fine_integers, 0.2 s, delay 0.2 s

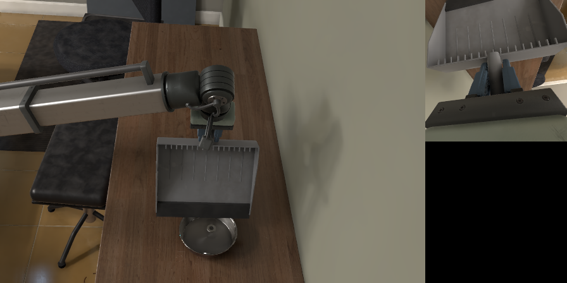R 991 149 280, -6 33 -94, -98 -20 -1, 26. Camera 1071 -709 1093, -6 72 -70, 98 16 9
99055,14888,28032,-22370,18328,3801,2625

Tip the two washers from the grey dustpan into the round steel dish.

100549,7714,29151,-20489,16826,6778,0
